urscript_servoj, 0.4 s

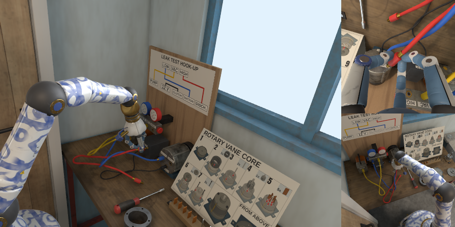R joints 13 23 22 89 -16 58 -53, 593 5 958, 24 -7 -97, 40 91 3, 11, tips 0 -17 146, 11 9 144, 0 9 141. Torso joints 419. Base. Camera -35 -638 1536, 72 56 -41, 65 -75 10
servoj([0.2334, 0.3961, 0.3774, 1.5464, -0.2855, 1.0057, -0.9250])
rq_move(235)
set_thumb([0.000, -0.017, 0.146])
set_index([0.011, 0.009, 0.144])
set_middle([0.000, 0.009, 0.141])
set_torso([0.419])
set_base([0.000, 0.000, 0.0000])

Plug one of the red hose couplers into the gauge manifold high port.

servoj([0.2192, 0.5107, 0.4785, 1.3221, -0.2912, 1.1112, -1.2737])
rq_move(210)
set_thumb([0.000, 0.014, 0.125])
set_index([-0.021, -0.012, 0.114])
set_middle([0.020, -0.012, 0.117])
